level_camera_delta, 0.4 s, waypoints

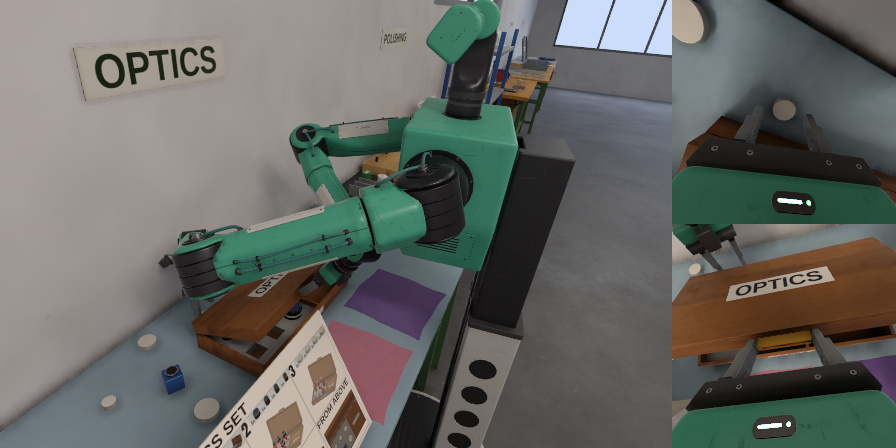R -22 675 889, -58 76 30, 46 0 89, 80. L -331 783 899, 0 100 1, 23 -1 97, 60. Base. Camera 829, 3 48 88, 100 -6 0

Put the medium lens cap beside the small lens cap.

R501498500500500500490 L501534500 B500500500
